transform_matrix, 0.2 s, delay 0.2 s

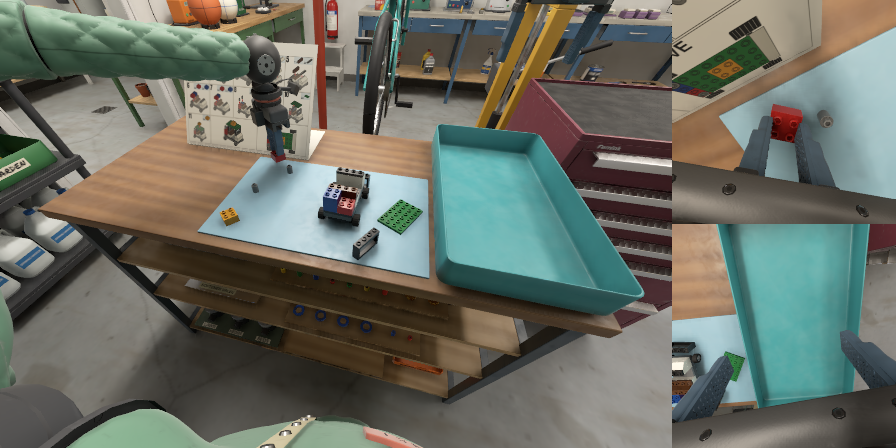R 736 -303 297, 0 0 -100, 0 -100 0, 110. L 752 243 62, 0 0 -100, -74 -68 0, 25. Camera 143 9 416, 69 8 -72, 11 -99 0
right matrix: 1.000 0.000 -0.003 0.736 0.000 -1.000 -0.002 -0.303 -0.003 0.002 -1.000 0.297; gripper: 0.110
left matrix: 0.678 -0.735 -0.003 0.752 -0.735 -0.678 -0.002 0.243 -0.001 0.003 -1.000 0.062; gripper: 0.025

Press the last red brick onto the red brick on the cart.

right matrix: 1.000 0.000 -0.003 0.736 0.000 -1.000 0.000 -0.304 -0.003 0.000 -1.000 0.297
left matrix: 0.784 -0.621 -0.002 0.700 -0.621 -0.784 -0.002 0.191 0.000 0.003 -1.000 0.107; gripper: 0.000
